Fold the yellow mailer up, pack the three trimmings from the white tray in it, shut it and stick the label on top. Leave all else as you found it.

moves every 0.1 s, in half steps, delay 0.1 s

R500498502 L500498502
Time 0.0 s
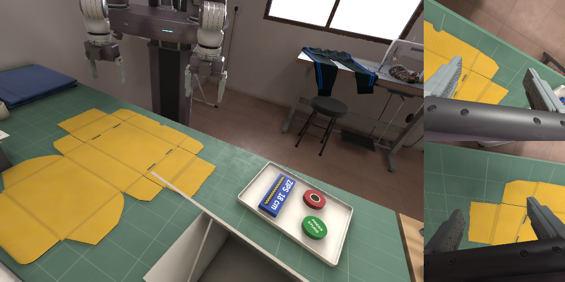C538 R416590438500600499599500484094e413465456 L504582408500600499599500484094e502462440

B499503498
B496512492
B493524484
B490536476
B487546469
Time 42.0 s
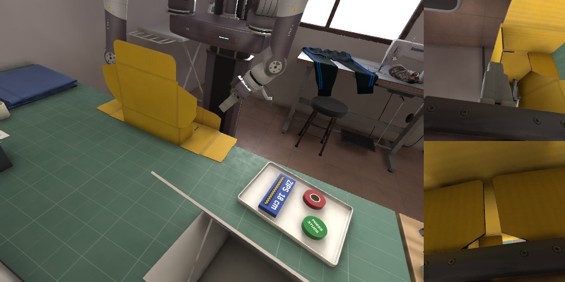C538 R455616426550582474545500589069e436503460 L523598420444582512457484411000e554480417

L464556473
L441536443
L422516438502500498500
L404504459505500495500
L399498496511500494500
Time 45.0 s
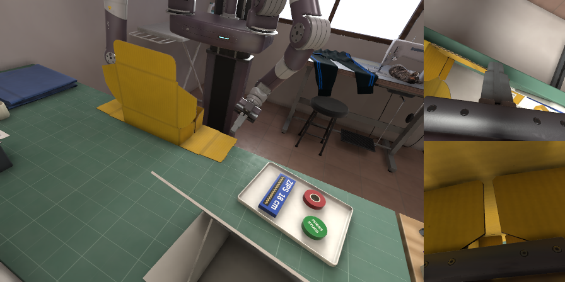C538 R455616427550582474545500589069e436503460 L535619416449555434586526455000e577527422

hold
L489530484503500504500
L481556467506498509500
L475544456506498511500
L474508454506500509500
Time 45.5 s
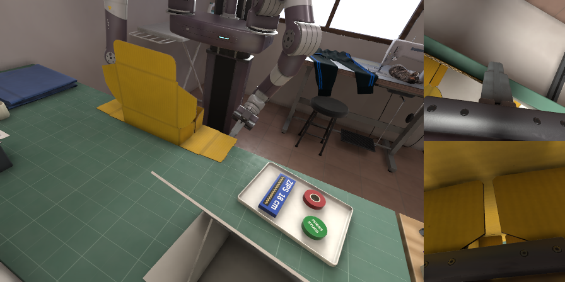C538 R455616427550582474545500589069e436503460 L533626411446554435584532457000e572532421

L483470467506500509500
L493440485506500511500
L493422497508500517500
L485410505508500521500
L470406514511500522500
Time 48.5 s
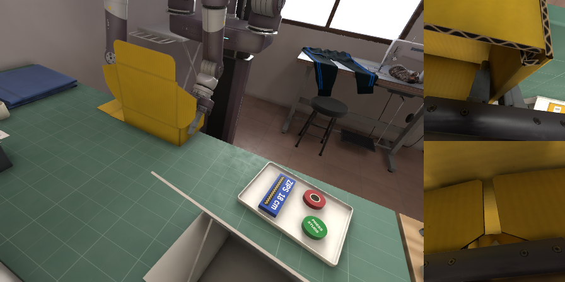C538 R455616427550582474546500589070e436503460 L492611398471581449588503454016e509495429

hold
L513504493
L513504493499498496500
hold
hold
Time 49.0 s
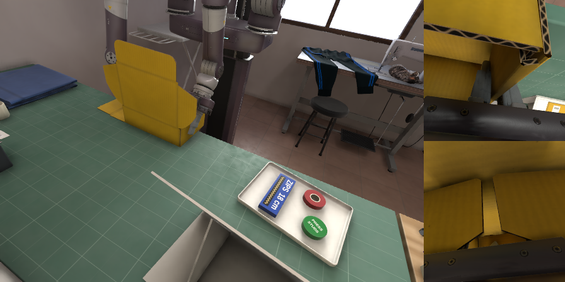C538 R455616427550583474545500589070e436502460 L492611397472581448589502454015e510495428

hold
L513504495
L517504492
hold
hold
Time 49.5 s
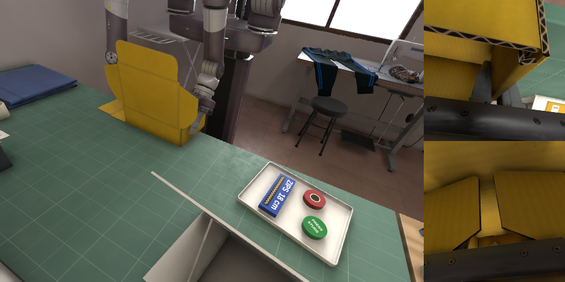C538 R455616427549583475545500589070e436502460 L493611397472581448589501454014e510495428

hold
hold
hold
R523504493 L506504499500498500506
R538496486 L502504500
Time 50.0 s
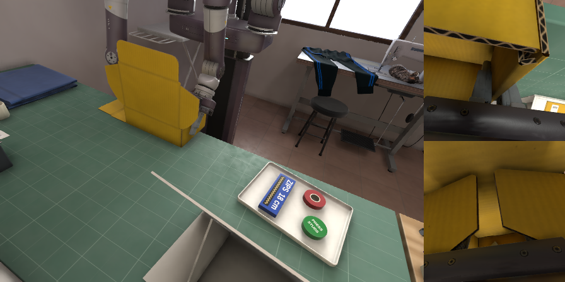C538 R455616427550583475545500589070e436502460 L494611397472581448589501454013e510495428

R534492487 L500510500
R513482495497500496460 L500518500
R489448508496500499460 L502524502
R465416519495500503460 L502524502
R443414538491500508471 L503520504
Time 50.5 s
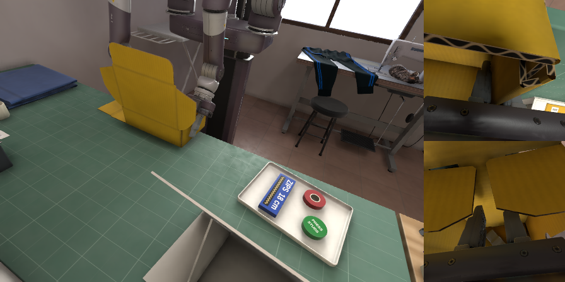C538 R458608426550582473545502589017e439497459 L493613396473581448589501454015e510497428

R430432555486502511500 L502516502500500500510
R431454573480504512500 L502516502498500500507
R440472588476508511500 L502516502
R460492584480528500500
R476508572485546487500 L502514500
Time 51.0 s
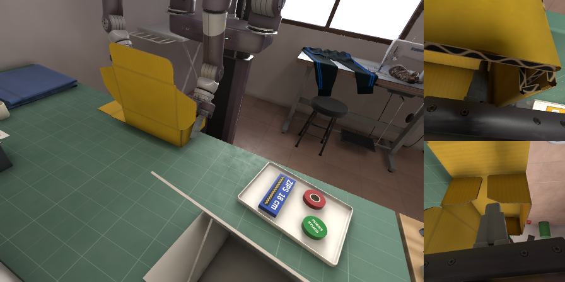C538 R441594444540580456550521584000e429480478 L493614397473582450589501454021e510498427

R483518565487560478500
R486520562490566473500
R486522562490568469500
R486522560490568469500
R485528554490568471500
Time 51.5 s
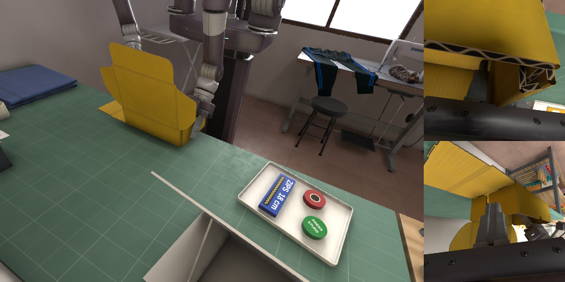C538 R436599462523566428591511539000e416491498 L493614397473583450589501454021e510497427

R483534544492566471500
R481548528492566471500
R478560513490568471500
R477570507490570471500
R478566504492564473500
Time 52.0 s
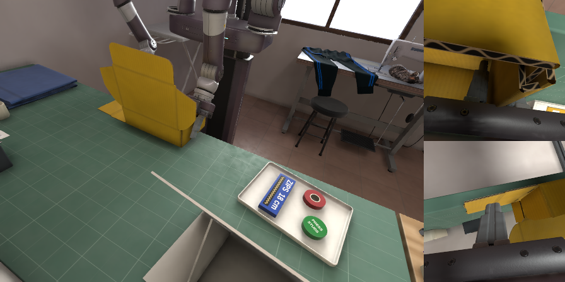C538 R431612471490556418596484478000e411513514 L493614397473583450589501454021e510497427

R488542502496540482500
hold
R502500500500502500500
hold
hold
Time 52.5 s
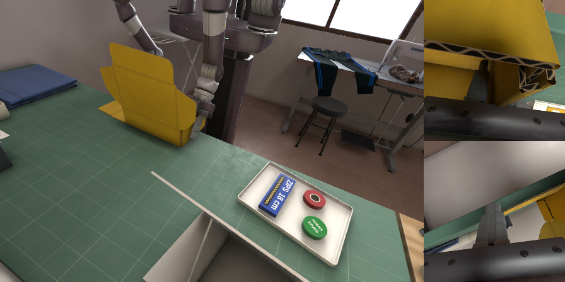C538 R428619472476555420586473456000e413526512 L493614397473583450589501454021e510497427

hold
hold
R501500496
R501500494
hold
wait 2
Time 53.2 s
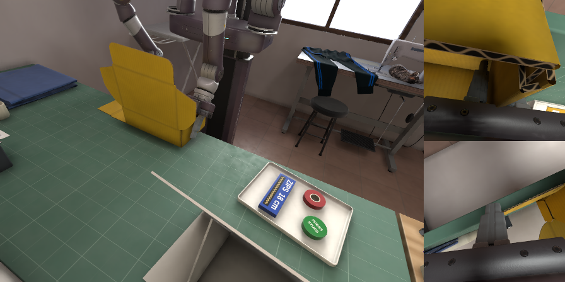C538 R428620471476555420586474456000e414526510 L493614397473583450589501454021e510497427

L502516500
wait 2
R498530478499500496500 L502498500
R493556455496500491500 L502482500
R486542444496500489500 L499482496
R481510449496500491500 L500490498496500503479
R483472467494500491500 L502496502
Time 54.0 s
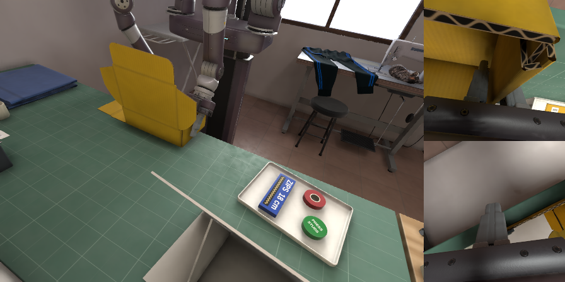C538 R426627463479554419584468457000e416532501 L493612397473582449589501454021e510496428

R491444486493500487500 L502496502498500500500
R501424494492500483500
R513412493490500482500 L502498502
R530408486488500480500
R545408479487500478500
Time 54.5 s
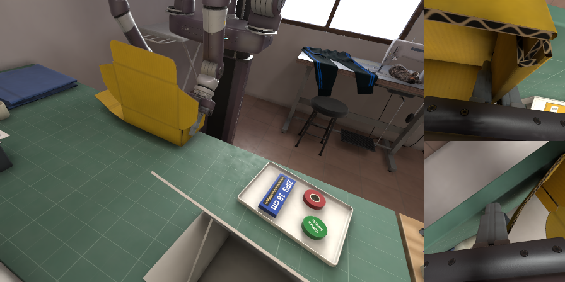C538 R425613458486552415579455459000e414517498 L493611397473581449589501455013e510495428

R559418469488500480500
R570430463491498486500
R575448458501496494500
R570468455513492505516
R548494455530486518500
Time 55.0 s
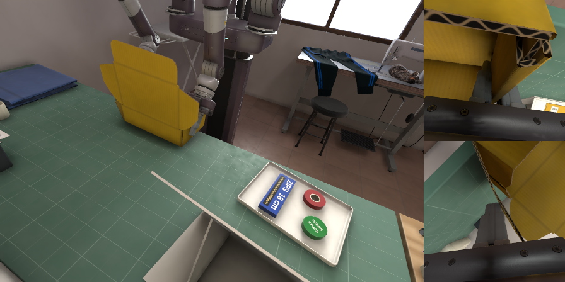C538 R440593449494548413572441462000e426501484 L493611397473581449589501454013e510495428

R526514456544482526540
R508526449546486525538
R503532444542490524518
R497538445533494522500
R493542448522498520500
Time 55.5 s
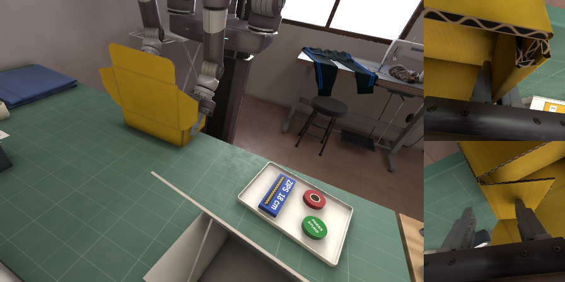C538 R446596437492572431584468457060e449485467 L494612396474581448589500455013e510496428

R486546454516500517500
R482548461512500518495
R478548472510500520500
R478542482510500520485
R484526493507500515500
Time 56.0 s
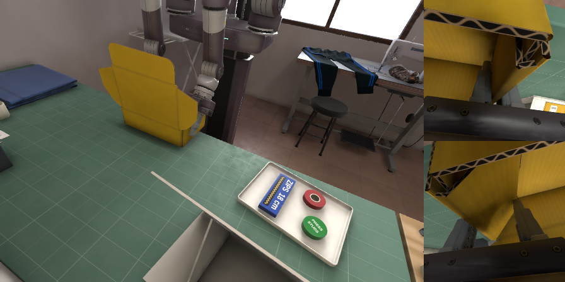C538 R443609424478581445589493455056e457493459 L494612396474581448589500455013e510496428

R490508502501502506460
R495500505
hold
hold
hold
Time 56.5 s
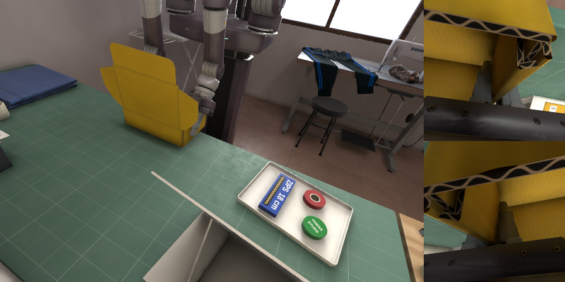C538 R441612423474581447589499454017e457497458 L494612396473581448589500455013e510496428

R496498503 L498496502
R491498506 L500496502
R489500506
R491500506 L502498502
R491498506
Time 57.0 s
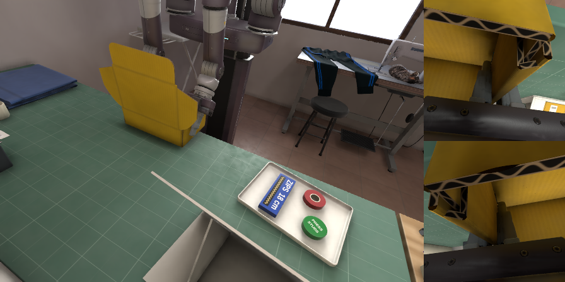C538 R440612423473581447589499454013e456497458 L494611396474581448589500455013e510495428

hold
hold
R495500505
R495500505502500500507 L506498501500500502507
R499500504 L504498501
R502500502 L500500502
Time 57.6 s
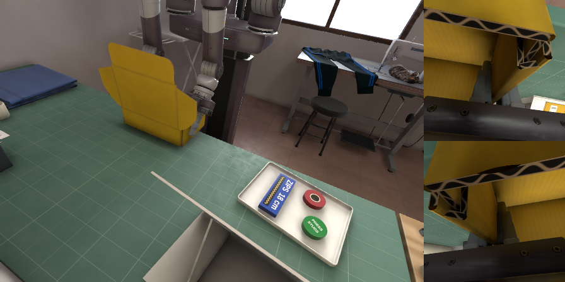C538 R439612423473581447589500455014e456497458 L493611397474581448589500455013e509495429

R504506501 L500508502
R502514502 L500516502
R502522502 L500524502500502500500
R502524502 L500526502
R502522500 L500522502
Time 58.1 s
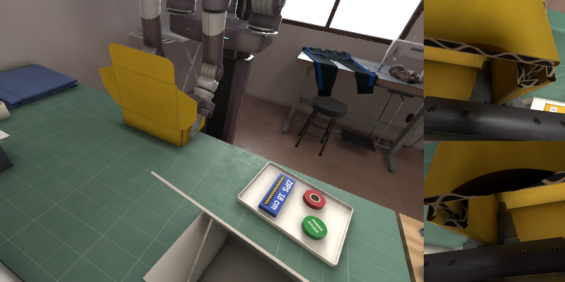C538 R439613424473581448589500455014e456498458 L493613397473581448589500455014e509498428

R502520500496500501510 L500520502500502500510
R502520500496500501507 L500518500498502500507
R500520500 L500518500
L500516498496502503500
L500516498
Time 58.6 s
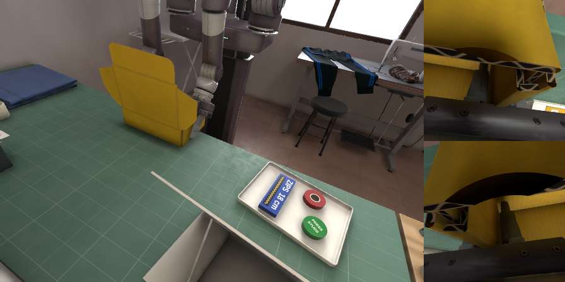C538 R440614424475582449589499455022e456498458 L493614397474582450589500455021e509498428

hold
hold
hold
hold
R500502498 L502500498
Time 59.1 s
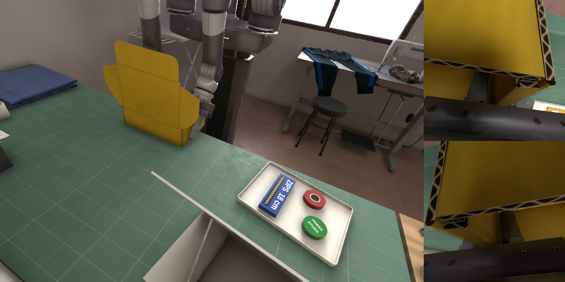C538 R440614424475583449589499455022e456498458 L493614397474583450589501454021e509498428

R500488498495502505488 L502486498495500503488
R500486498 L499484496
R500490500495500503500
hold
R500496500 L498496502
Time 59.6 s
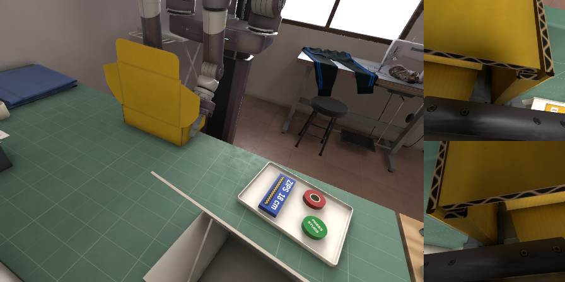C538 R440612424473581448589500454014e456496458 L493612396473581449589501455014e510496428

R496492493 L495492495
R492486481 L491486486
R482490463 L481490467500500500500
R473496450 L472496455
R480498463498500500500 L479498468
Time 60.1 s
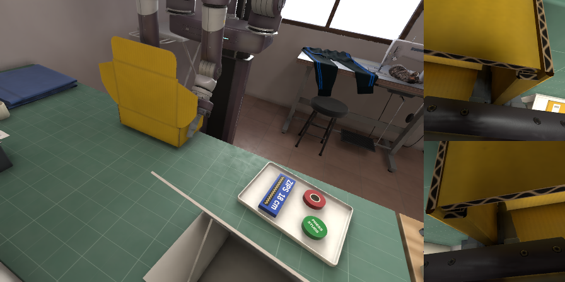C538 R437611418473581448589500455014e455495458 L491610391474581448589500455014e510495428

L492498489
hold
L501496504500500500500
hold
R500498498500500500500
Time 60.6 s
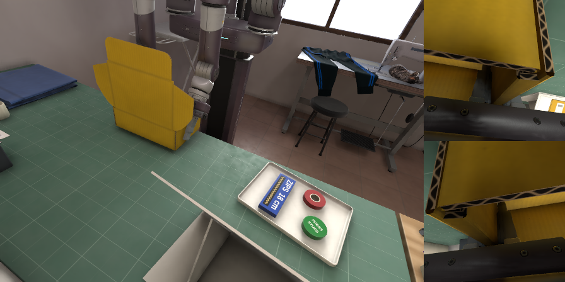C538 R435611415473581447589500455014e454496458 L489610388474581447589500455014e510495427

hold
hold
L498498502 B501501500
B504507500
B512517499
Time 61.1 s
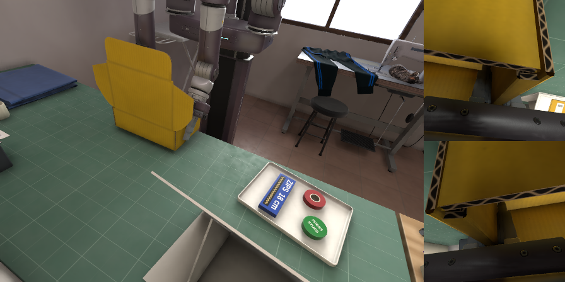C538 R435611415474581448589500455014e454496458 L489610388474581447590500455014e510495427

B520529498
B527539498
B531546498
B534548498
B533547498
